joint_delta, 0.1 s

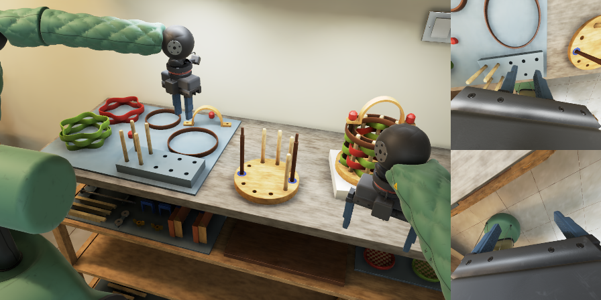R joints 116 83 -87 123 -71 112 -136, 524 -486 138, 0 0 -100, 0 -100 0, 110. L joints 138 36 -117 109 127 -83 53, 658 104 188, 0 0 -100, -15 -99 0, 34. Torso joints 353. Camera -93 -517 718, 70 44 -57, 53 -85 -1

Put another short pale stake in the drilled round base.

R499501499500499499499500 L521557487543490487494500 T501
